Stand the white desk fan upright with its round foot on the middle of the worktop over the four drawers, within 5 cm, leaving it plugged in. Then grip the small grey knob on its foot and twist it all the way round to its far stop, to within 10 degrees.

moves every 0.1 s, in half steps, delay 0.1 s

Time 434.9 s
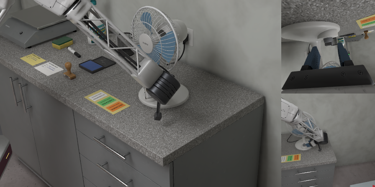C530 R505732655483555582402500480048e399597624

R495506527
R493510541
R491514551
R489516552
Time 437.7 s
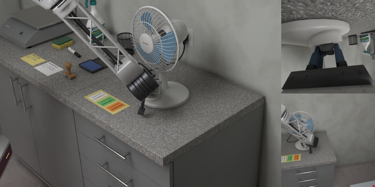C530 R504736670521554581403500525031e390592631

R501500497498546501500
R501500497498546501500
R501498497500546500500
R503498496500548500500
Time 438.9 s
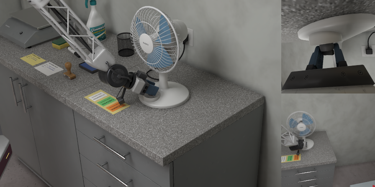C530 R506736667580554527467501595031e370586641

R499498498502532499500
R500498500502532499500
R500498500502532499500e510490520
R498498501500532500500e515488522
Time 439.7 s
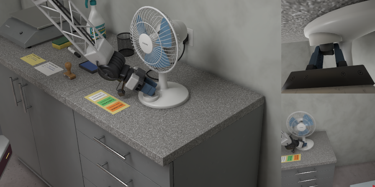C530 R506736666583555486516500599031e371585649

R503498501502530499500
R503498501501518497500
hold
hold
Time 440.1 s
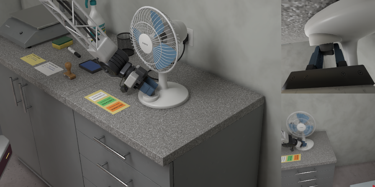C530 R505736665578555469537500593031e374586653

R502498504500502500500
hold
hold
R504498503502500499515
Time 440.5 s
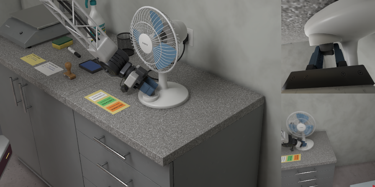C530 R505736665577555468538500593031e374586653

hold
hold
hold
hold
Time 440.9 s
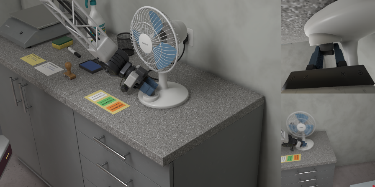C530 R506736665577555468538500593042e374586653

hold
R498500501
R491498504
R479494508
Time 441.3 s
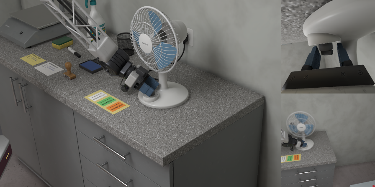C530 R506736665578555469538500593046e374586653

R457488516
R437480526498500501511
R424466532
R421456534500500500521
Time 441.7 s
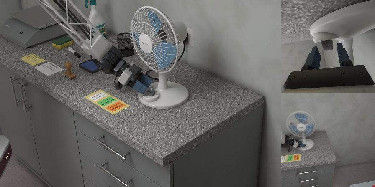C530 R497733669578555468538500593046e367583653

R424448532
R432450529500500500504
R448460521
R469472513
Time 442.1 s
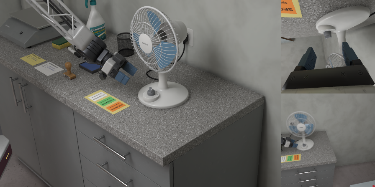C530 R481723675578554468538500593070e350577652

R486486507
R495496503
hold
hold
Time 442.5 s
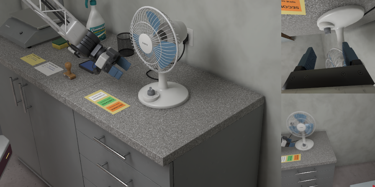C530 R477720677578554468538500593070e344575650

hold
hold
hold
hold
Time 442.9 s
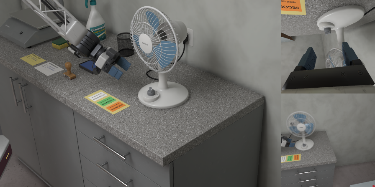C530 R477720677578554468538500593070e344575650

hold
hold
hold
hold
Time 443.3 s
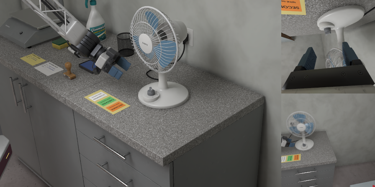C530 R477720677578554468538500593070e344575650

hold
hold
hold
hold
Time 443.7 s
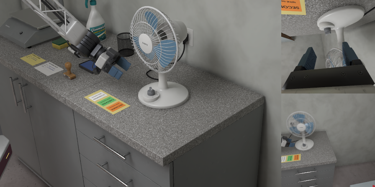C530 R477720677578554468538500593070e344575650

hold
hold
hold
hold
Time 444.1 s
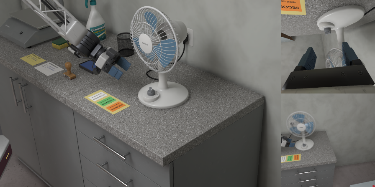C530 R477720677578554468538500593070e344575650

hold
hold
hold
hold
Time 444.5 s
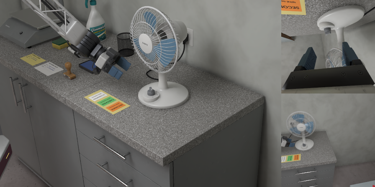C530 R477720677578554468538500593070e344575650

hold
hold
hold
hold
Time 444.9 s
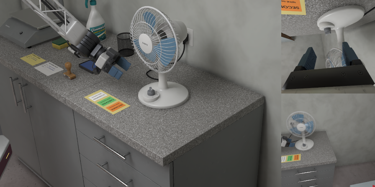C530 R477720677578554468538500593070e344575650

hold
hold
hold
hold
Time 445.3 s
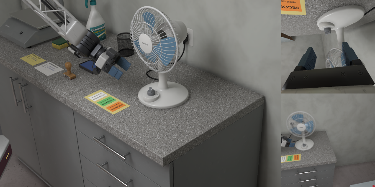C530 R477720677578554468538500593070e344575650

hold
hold
hold
hold
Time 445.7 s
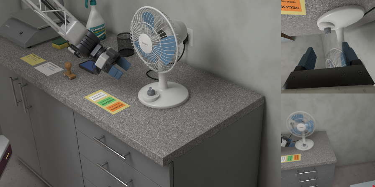C530 R477720677578554468538500593070e344575650

hold
hold
hold
hold
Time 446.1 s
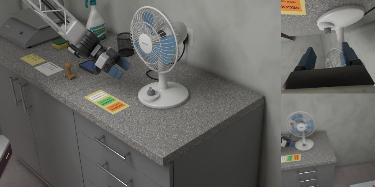C530 R477720677578554468538500593070e344575650

hold
hold
hold
hold
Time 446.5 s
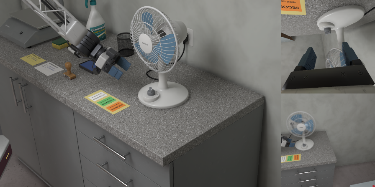C530 R477720677578554468538500593070e344575650

hold
hold
hold
hold
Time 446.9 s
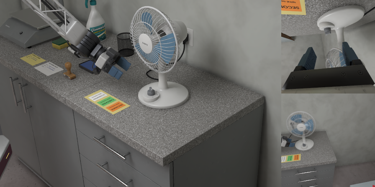C530 R477720677578554468538500593070e344575650

hold
hold
hold
hold
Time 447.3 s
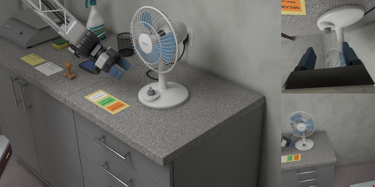C530 R477720677578554468538500593070e344575650

hold
hold
hold
hold
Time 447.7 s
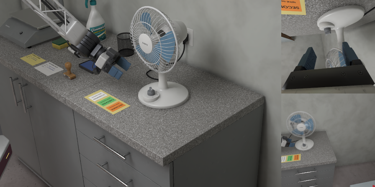C530 R477720677578554468538500593070e344575650

hold
hold
hold
hold
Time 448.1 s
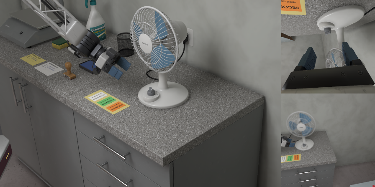C530 R477720677578554468538500593070e344575650

done
